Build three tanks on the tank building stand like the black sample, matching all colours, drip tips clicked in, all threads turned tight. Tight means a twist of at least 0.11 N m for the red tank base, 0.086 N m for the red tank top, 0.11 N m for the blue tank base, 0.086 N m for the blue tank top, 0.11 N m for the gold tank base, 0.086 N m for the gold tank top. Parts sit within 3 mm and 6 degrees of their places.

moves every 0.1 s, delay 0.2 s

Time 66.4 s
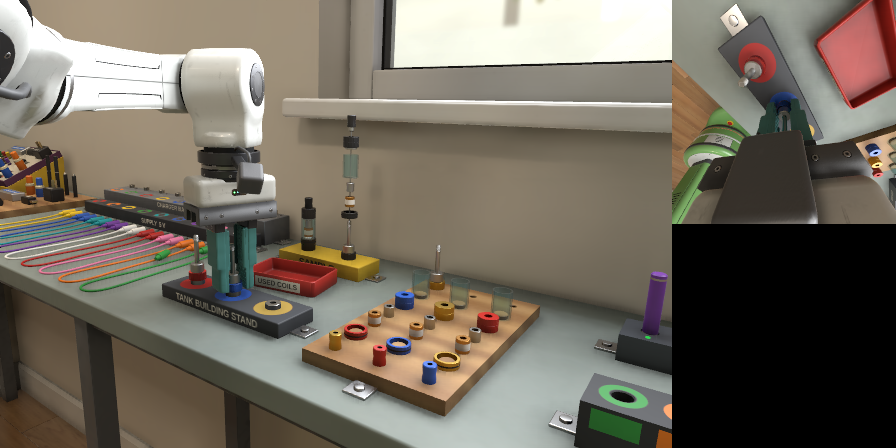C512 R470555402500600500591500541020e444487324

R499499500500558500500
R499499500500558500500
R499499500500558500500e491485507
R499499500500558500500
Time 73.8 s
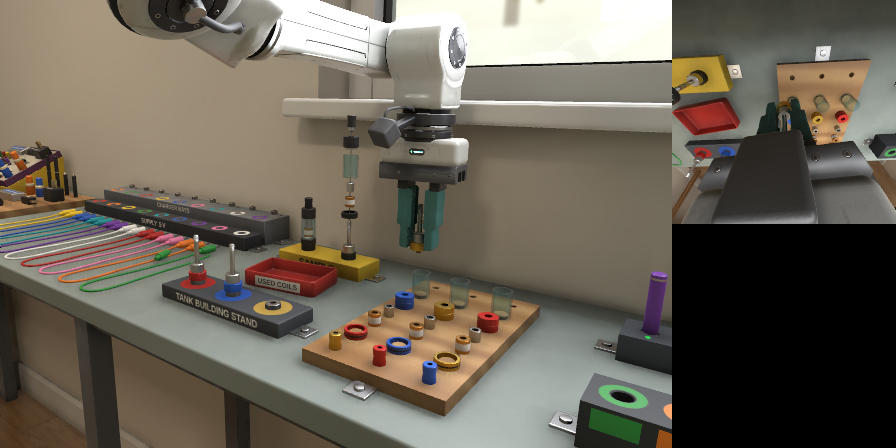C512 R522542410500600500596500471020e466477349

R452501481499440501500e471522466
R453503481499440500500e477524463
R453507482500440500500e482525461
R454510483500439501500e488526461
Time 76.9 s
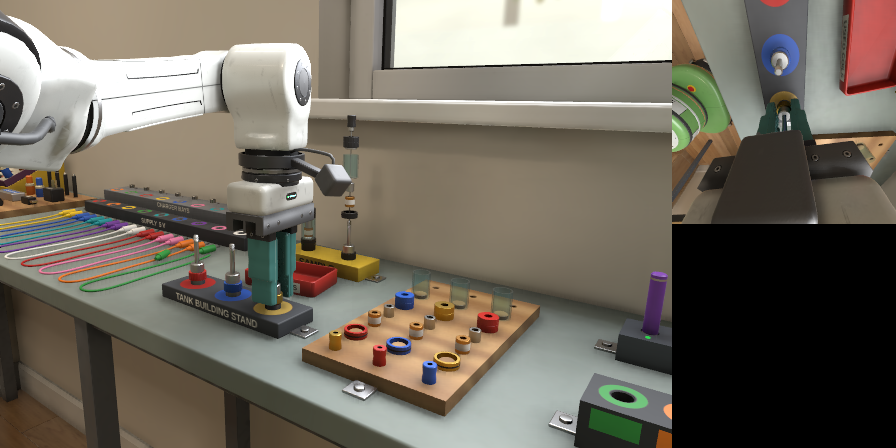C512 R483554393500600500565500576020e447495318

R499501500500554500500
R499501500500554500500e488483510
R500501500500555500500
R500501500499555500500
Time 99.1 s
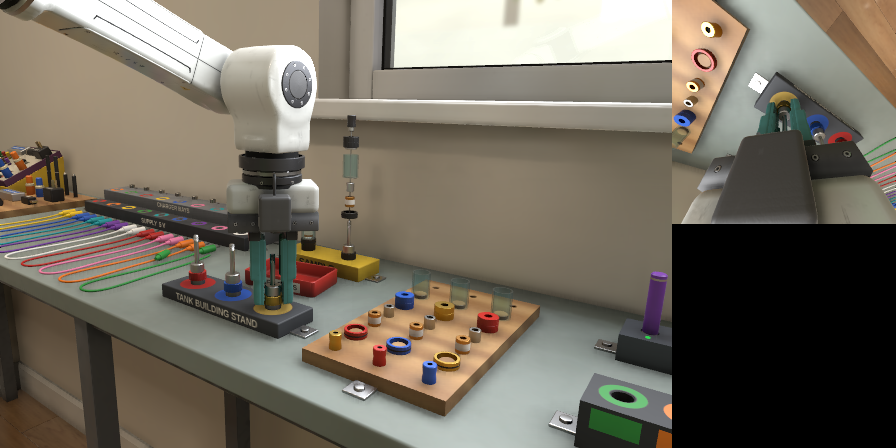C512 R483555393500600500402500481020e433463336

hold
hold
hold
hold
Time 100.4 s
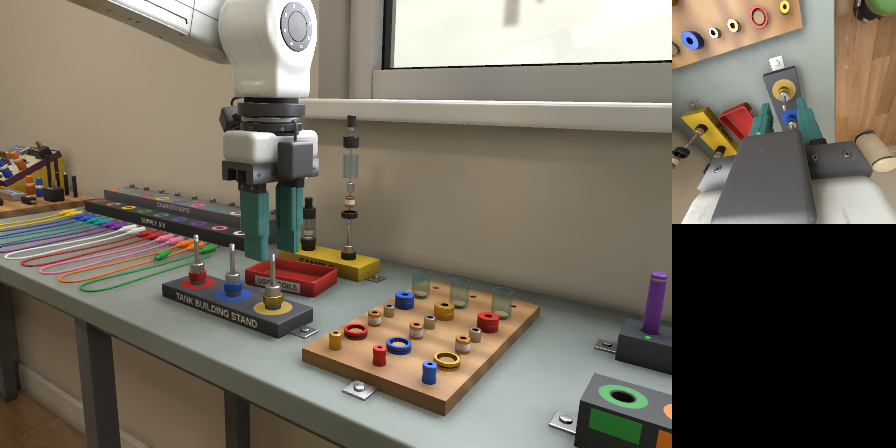C512 R485537392500600500451501413036e429460333

R536502474500449501500
R536519474500448500500
R532530477500447500500
R523536483500447500500
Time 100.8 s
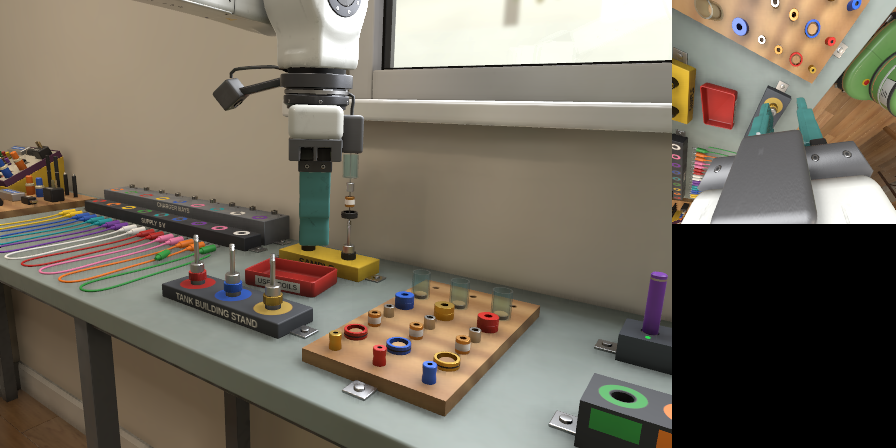C512 R499537382499600500523501403036e434469333

R514536490500448500500
R506529495500463500500
R503520497
R500511499500497500500
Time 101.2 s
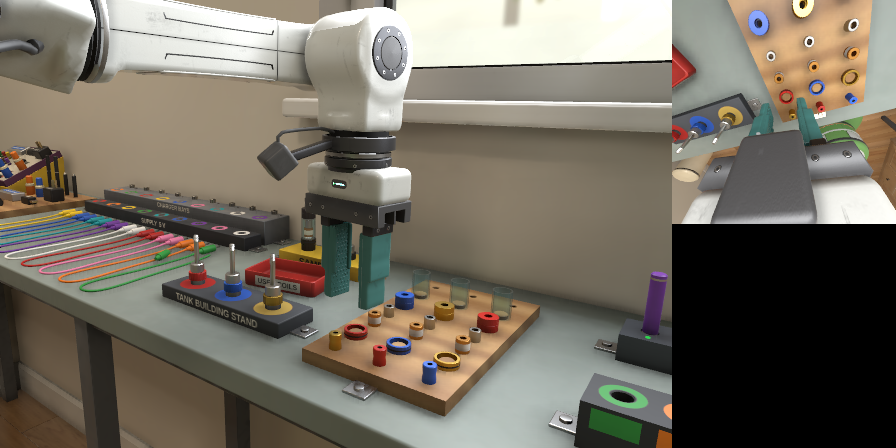C512 R506551378500600500579500439036e442484326

R500504500
hold
hold
R500504500e499498501
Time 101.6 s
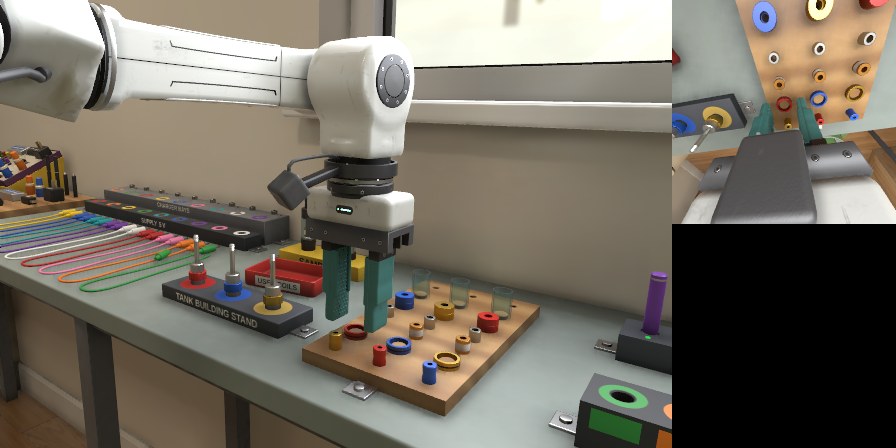C512 R506554378500600500581500441036e443486325

R500508500
R500508500
R501505500
R500503500
hold
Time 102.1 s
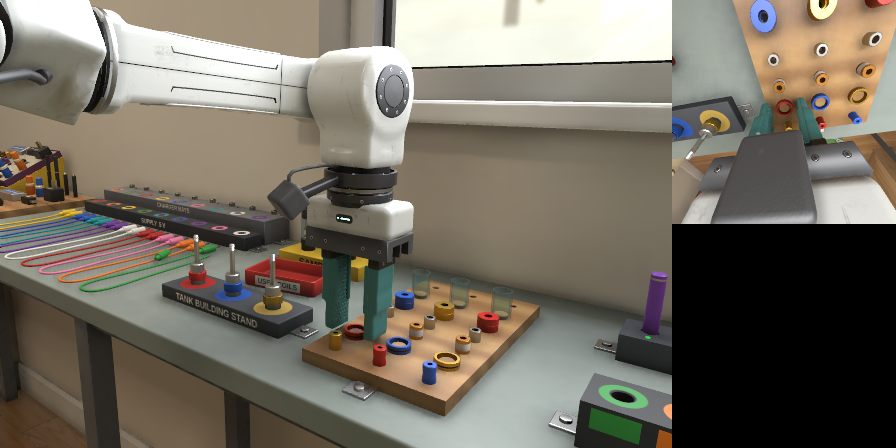C512 R506557378500600500581500441036e443486326

hold
R500499500500500500484
hold
hold
hold
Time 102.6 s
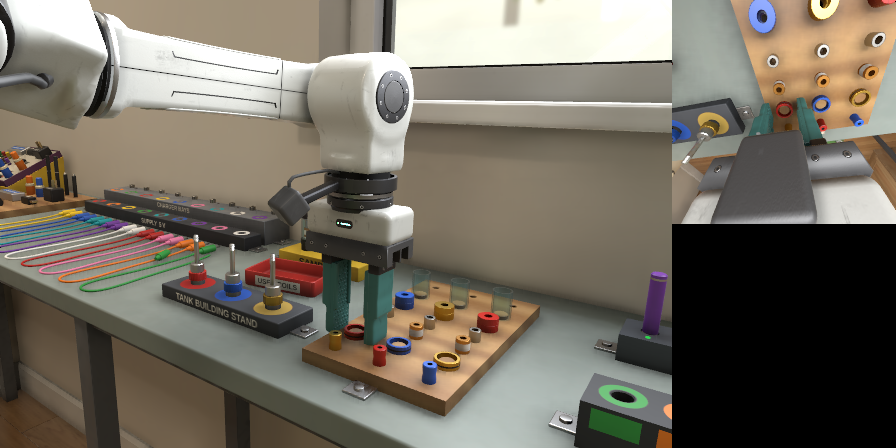C512 R506557378500600500581500441036e443486326

hold
hold
R500500500500500500496
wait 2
R500489499
R499477500
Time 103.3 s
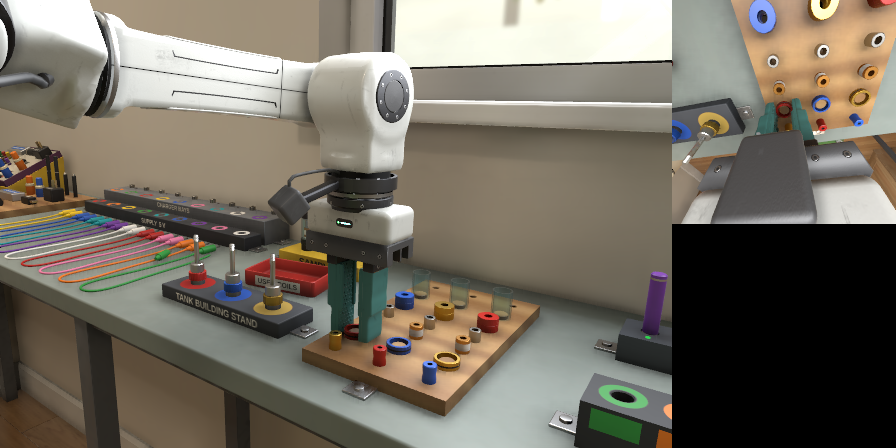C512 R506557378500600500581500441023e443486326

R492466506
R483462513500500500500
R473465521
R465473527
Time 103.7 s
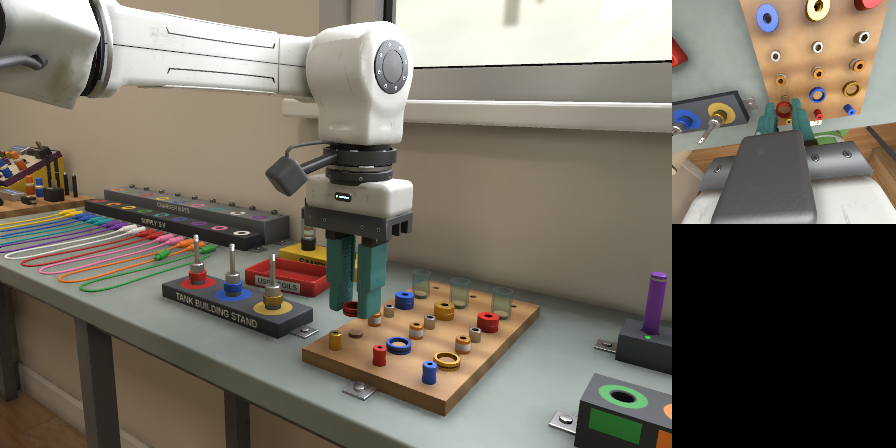C512 R504547379500600500581500441023e439481327

R460482530e485480503
R458487532e487481504
R457491533e490484504
R457495533e493486504
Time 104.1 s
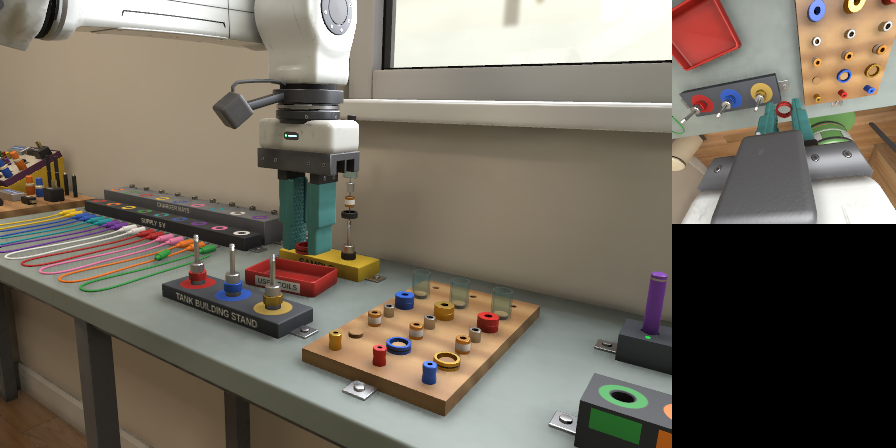C512 R489537390500600500581500441023e433473328

R457498533e496487506
R458501532e499489507
R462505529e502492508
R468507525
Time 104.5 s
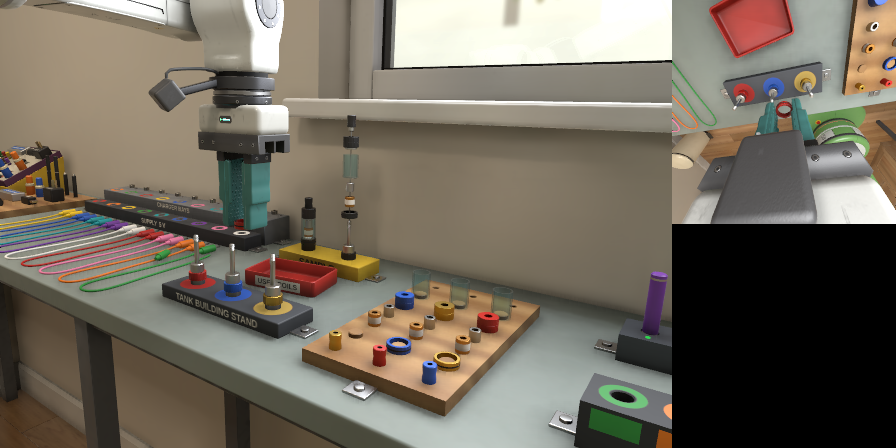C512 R470535403500600499581500441023e431468331

R478509517
R488510509
R495507503
hold
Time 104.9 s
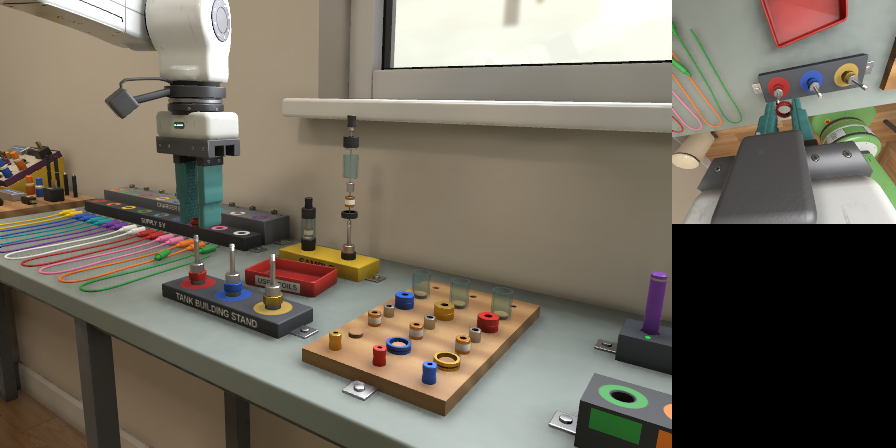C512 R458538412500600500581500441023e433467334

hold
hold
R501502500
R501506501
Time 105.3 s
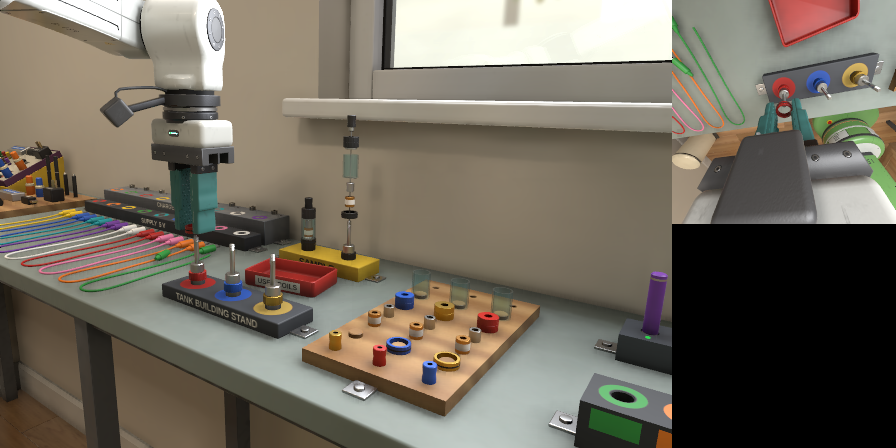C512 R457539412500600500581500441023e433467334

R500511501
R500514500
R500515499
R501515499
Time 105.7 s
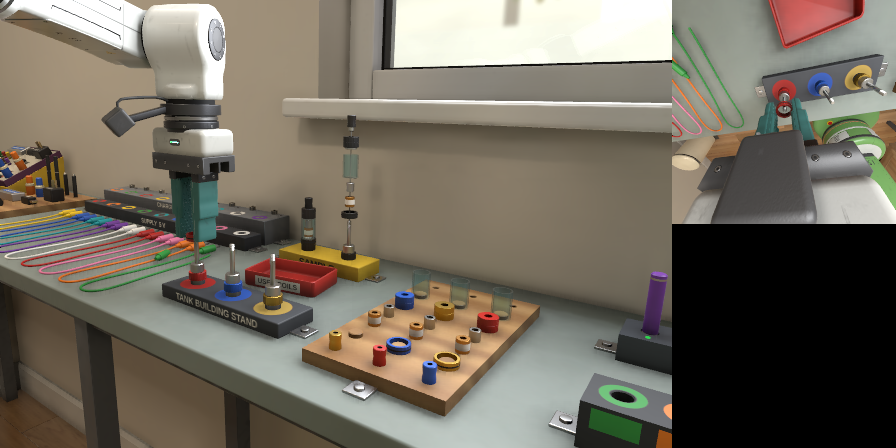C512 R457544412500600500581500441023e435469334

R501512500
R500508500
R499504500
R499502500
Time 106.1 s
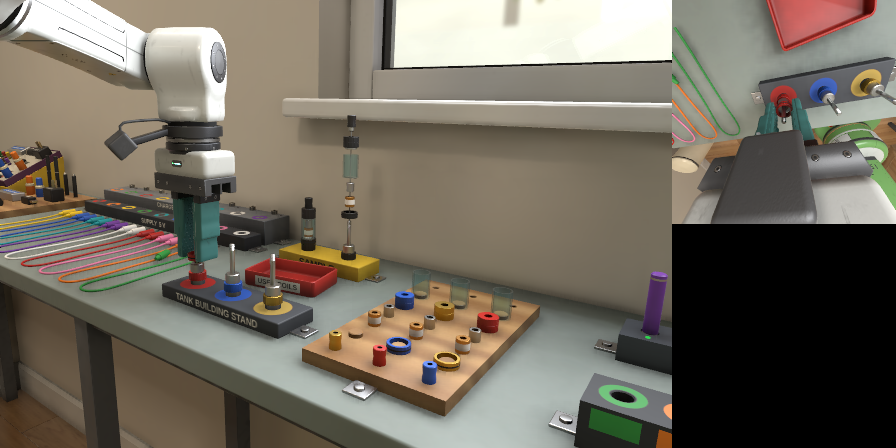C512 R457549412500600500581500441023e437471334

R500502500
R500502500
hold
hold
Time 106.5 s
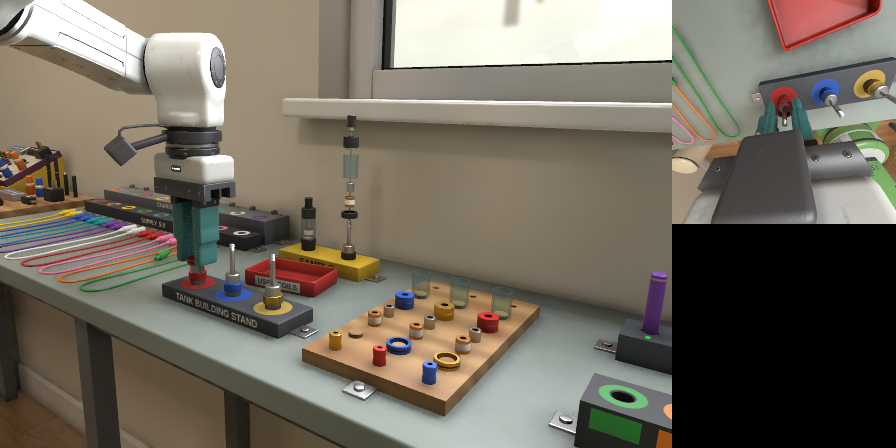C512 R457550412500600500581500441023e437471334

R500500500
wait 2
R500503500
R500505500
R501505499
R501503499
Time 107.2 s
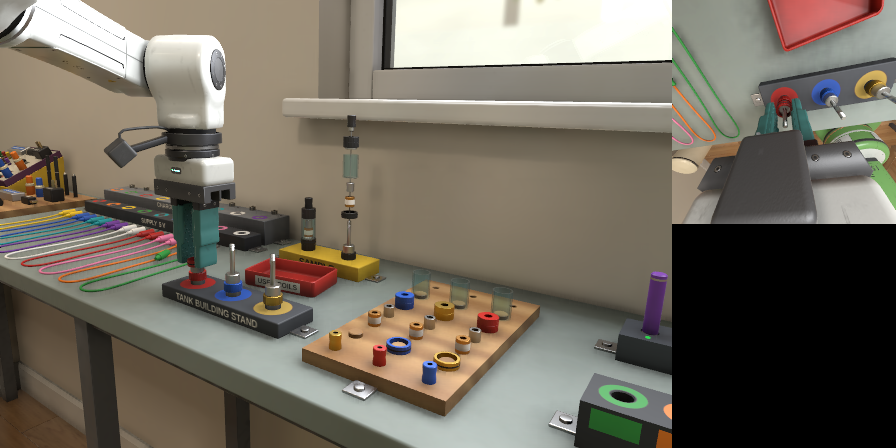C512 R457551412500600500581500441023e438472335

R500502500
hold
hold
hold
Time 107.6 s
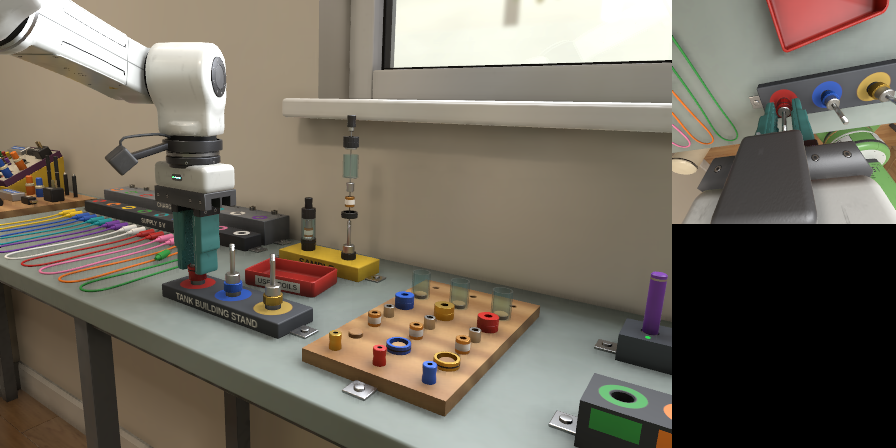C512 R457552412500600500581500441023e438472335

R500500500500500500514
hold
hold
hold
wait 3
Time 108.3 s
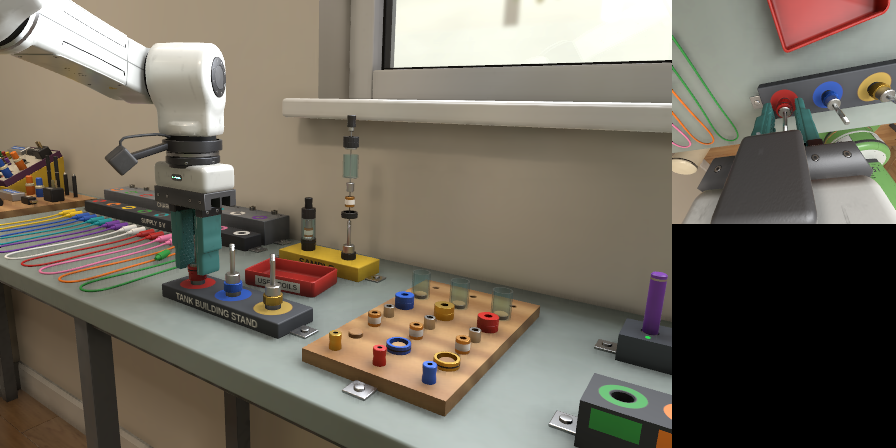C512 R457552412500600500581500441037e438472335

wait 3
R500489499
R500476499e490489499
R500462500e486482500
R502457498
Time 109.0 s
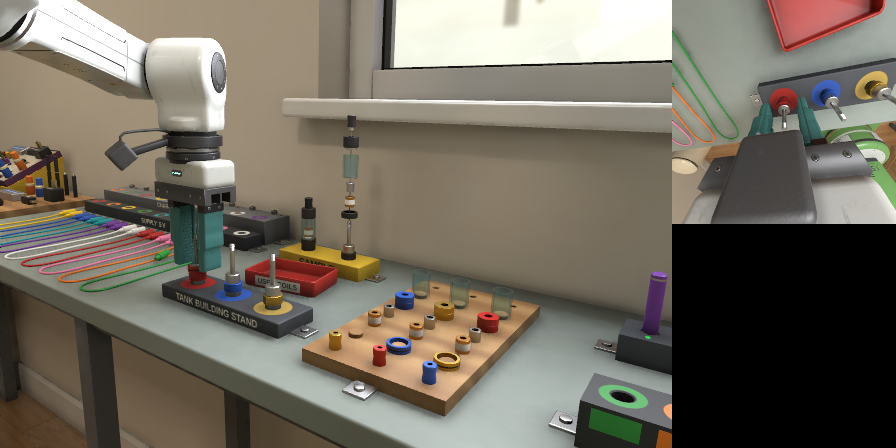C512 R457548412500600500581500441037e436470334

R516467488
R530482477
R540495469
R543500467e499510491
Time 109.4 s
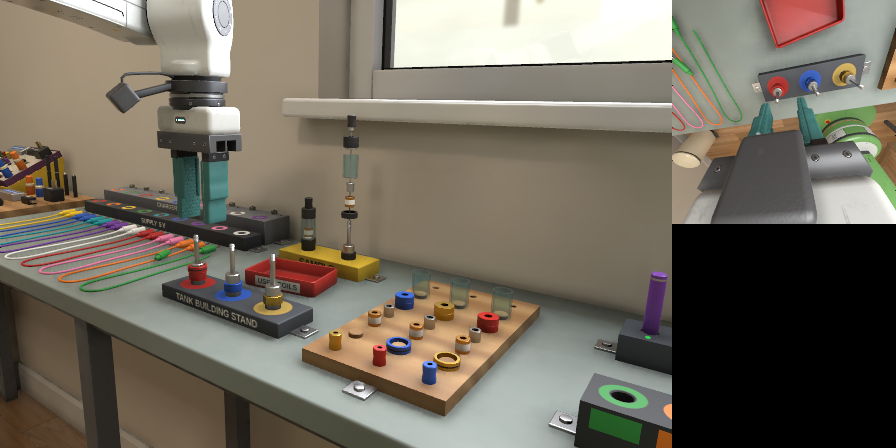C512 R464534408500600500581501441037e432467332

R544503466e502510494
R543504466e505512495
R543506466e508515496
R543507467e510515498
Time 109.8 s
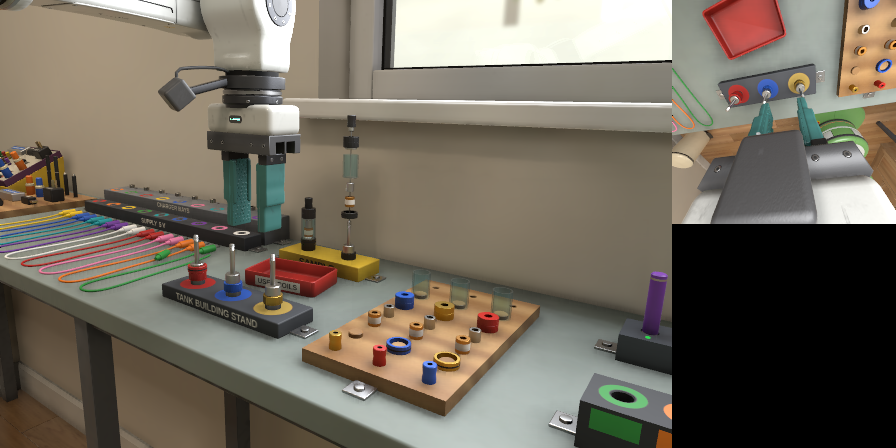C512 R482535394500600500581501441037e432472329

R543510467e512516499
R542512468e515516500
R541516468
R538520470
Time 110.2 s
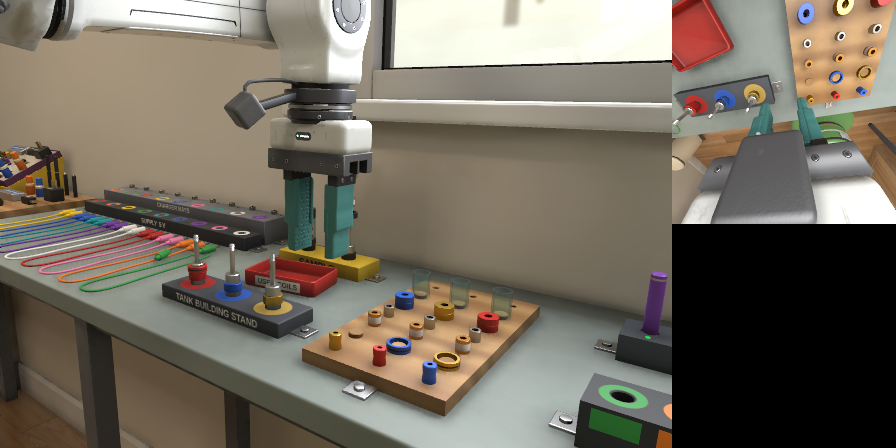C512 R501539381500600500581500441037e437478328

R532525475
R524527482
R514523489
R506517495
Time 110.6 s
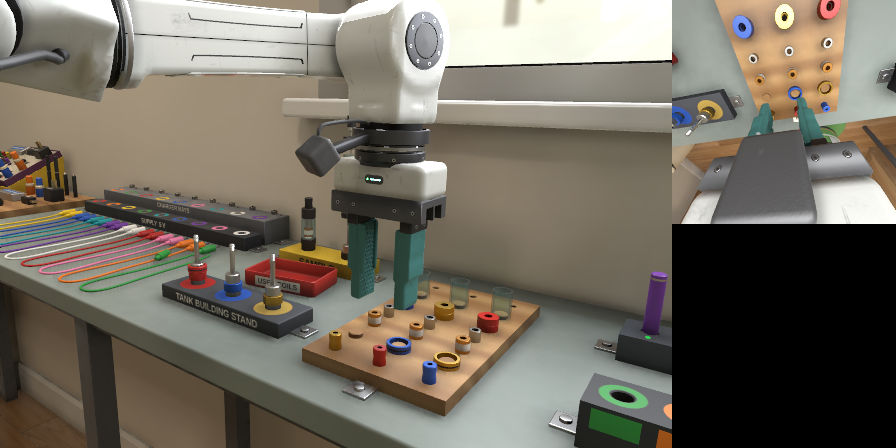C512 R515549372500600500581500441037e445486327

R501509499
hold
hold
hold
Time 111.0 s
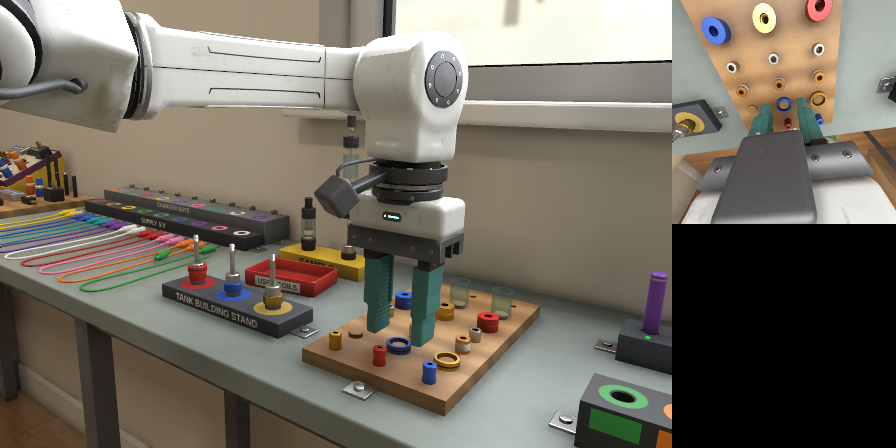C512 R516554370500600500581500441037e447488326

R499504500
R499508500
R500508500
R500506500
hold
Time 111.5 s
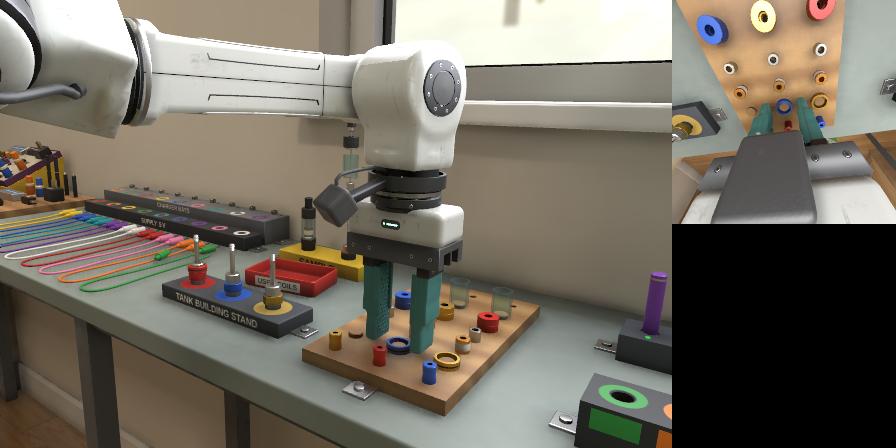C512 R516556370500600500581500441037e447489326

hold
hold
R500500500500500500483
hold
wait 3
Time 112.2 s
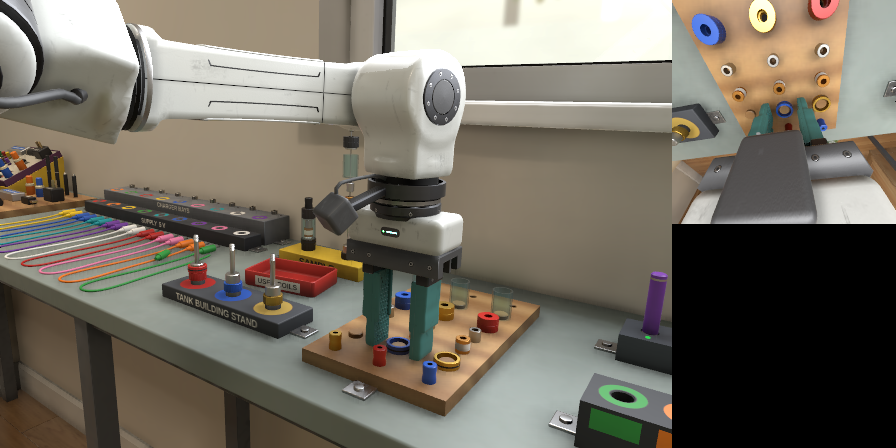C512 R516557370500600500581500441037e447489325

hold
hold
R500499500500500500496
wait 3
R500490500
R498479501
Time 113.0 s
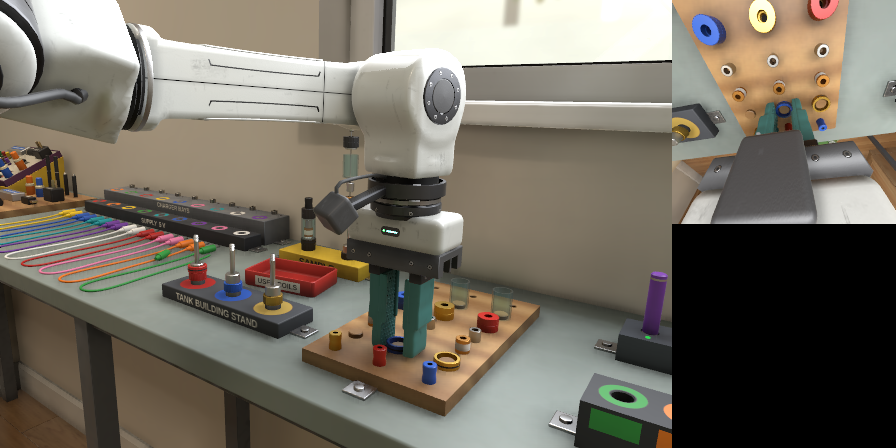C512 R516557370500600500581500441023e447489326

R492469506e490486508
R485465511500500500500e486482508
R475469519e483481505
R467477525e482482502
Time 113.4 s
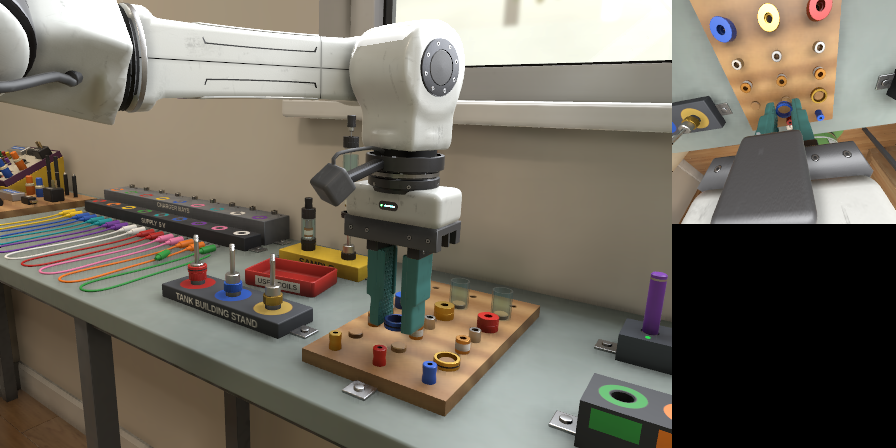C512 R514548372500600500581500441023e443484328

R462484529
R461488530
R461492530
R460495530
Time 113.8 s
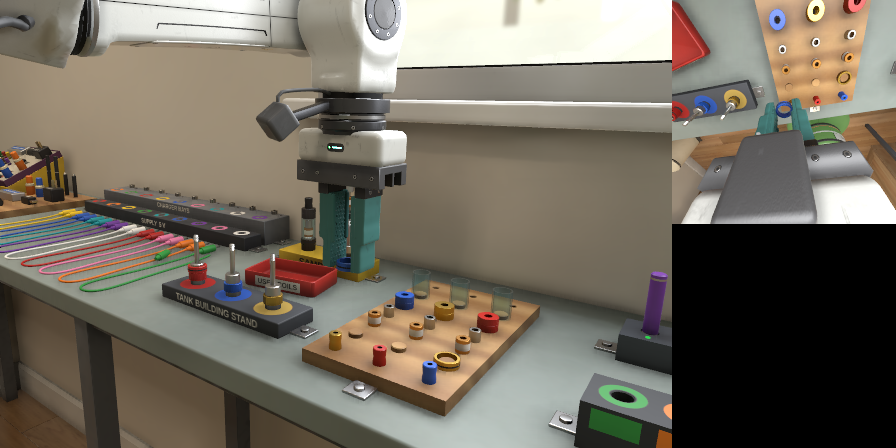C512 R500539382500600500581500441023e436477328

R460497530
R461499529e492487503
R465501527
R470503523
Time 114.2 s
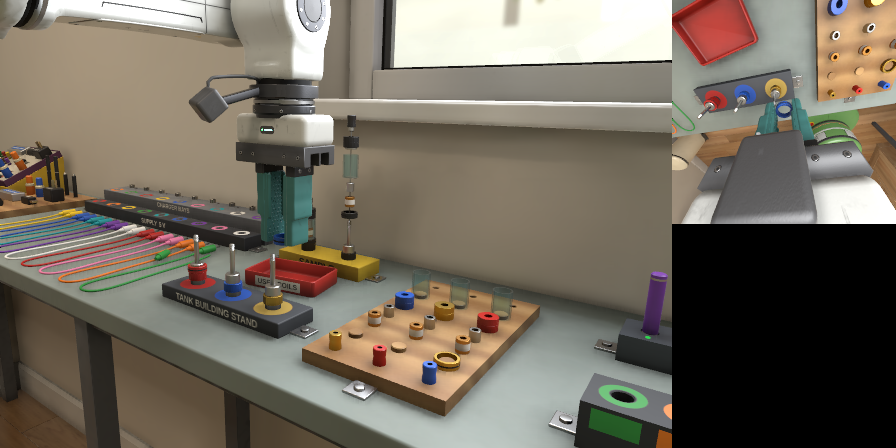C512 R483537394500600500581500441023e432472328

R479505516
R487506510
R494504504
hold
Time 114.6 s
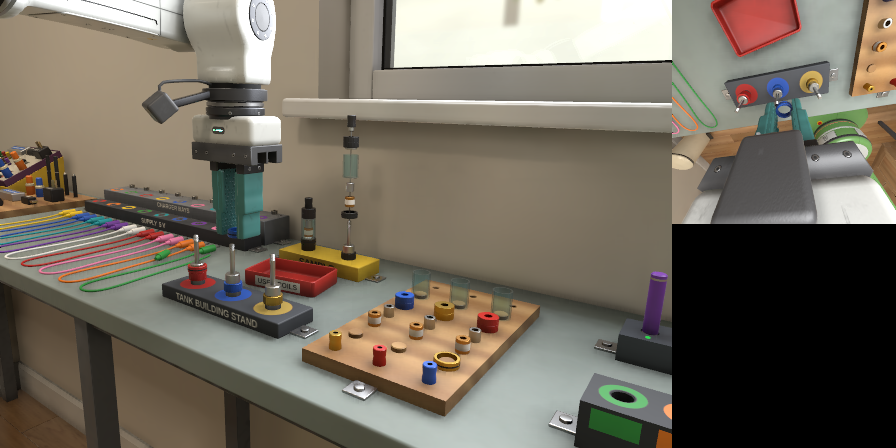C512 R471538402500600500581500441023e432470330

R500500500
hold
hold
R501502500
R501506500
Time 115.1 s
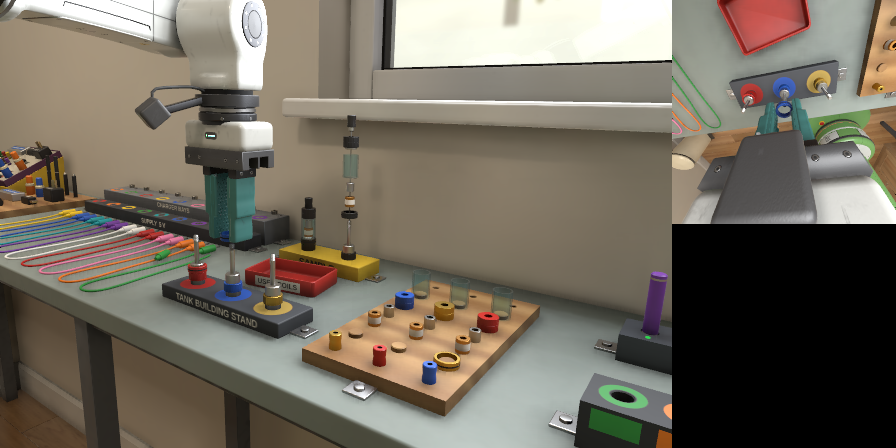C512 R470539402500600500581500441023e432471330

R500511499
R500515499
R500516500
R500515500
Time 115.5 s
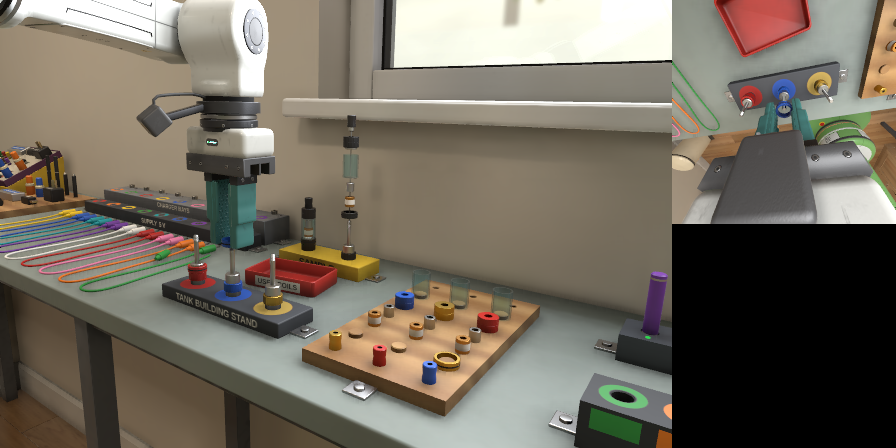C512 R470543402500600500581500441023e433472329

R499511500
R500507500
R501505500
R500504500
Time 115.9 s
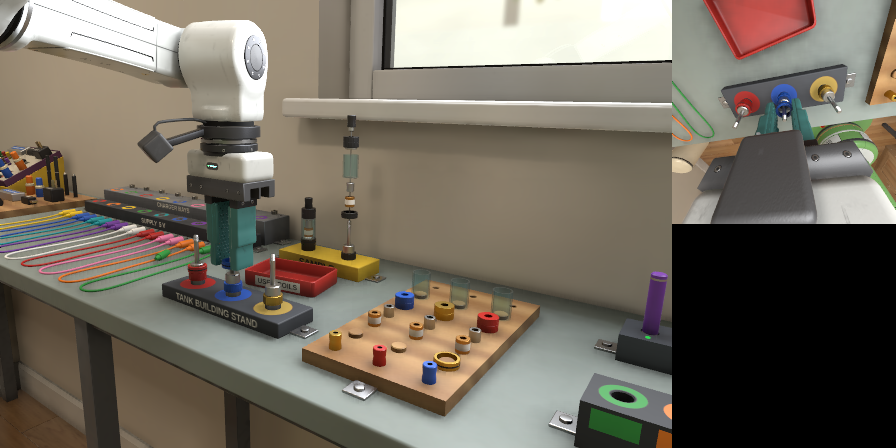C512 R470548402500600500581500441023e435475329

hold
R500502499
hold
hold
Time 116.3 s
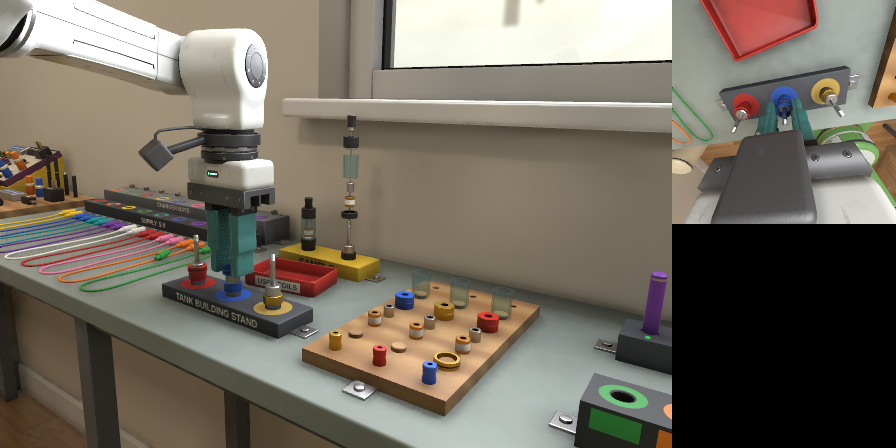C512 R470550403500600500581500441023e435475329

hold
R500502500
R500505500
R500506500
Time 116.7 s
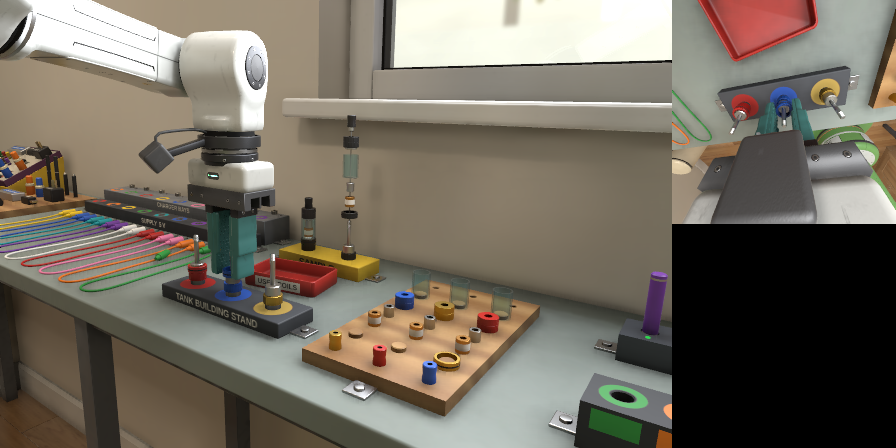C512 R470550402500600500581500441023e436475329

R500504500
hold
hold
hold
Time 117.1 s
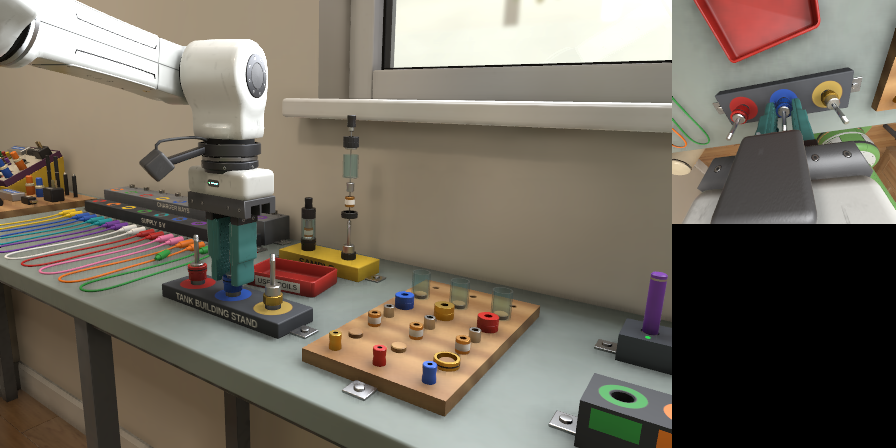C512 R470552402500600500581500441023e436476329

R500500500500500500514
hold
hold
hold
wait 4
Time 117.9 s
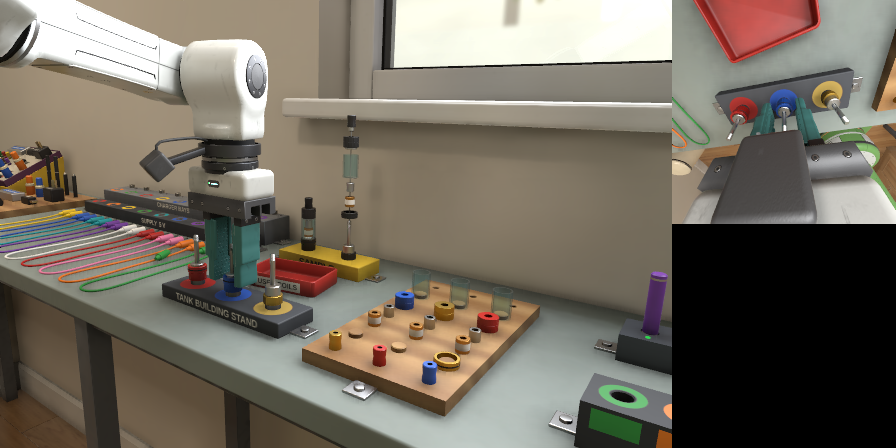C512 R470552402500600500581500441037e436476329

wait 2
R500489500e495493501
R500477500e492488502
R501465499e489484502
R505460496
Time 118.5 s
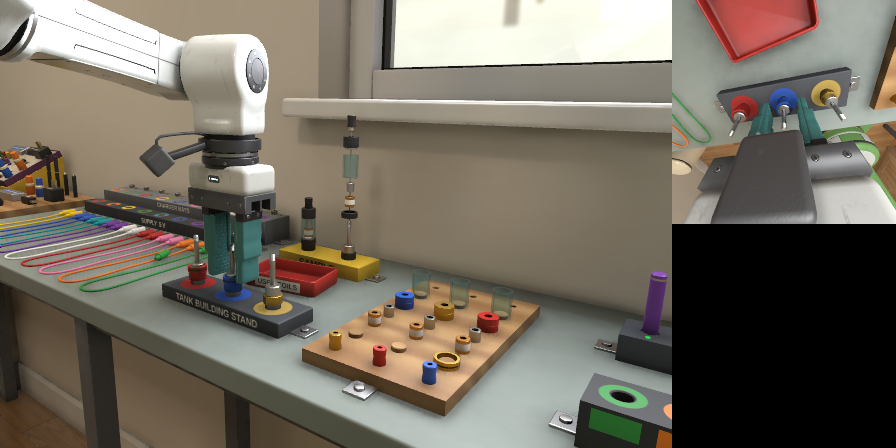C512 R470548402500600500581500441037e435474329

R518468486
R532480475
R540491469
R540496469e505508499
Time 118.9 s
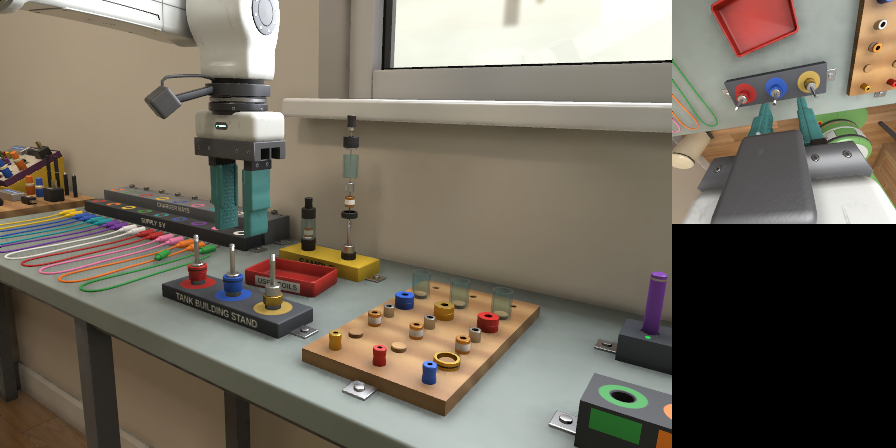C512 R478535397500600500581500441037e432471329

R541500469e508509500
R541503468e511511501
R541505468e513513502
R540507469
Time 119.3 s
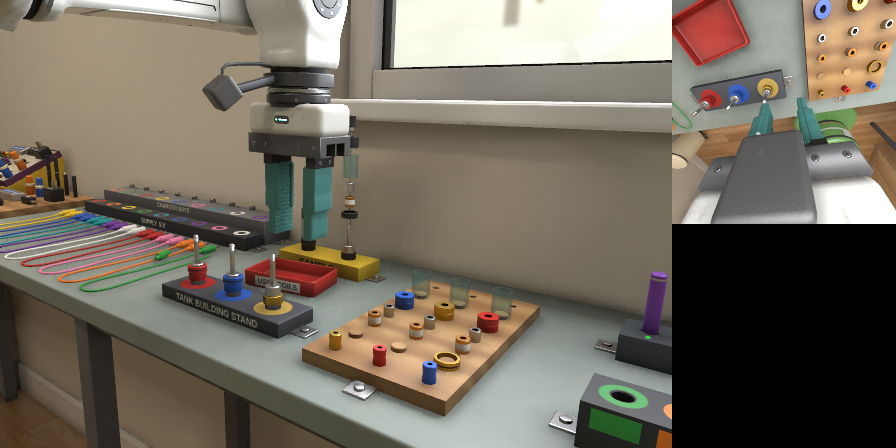C512 R495535385500600500581500441037e435475328

R540510469
R540513470
R538517471
R535522473
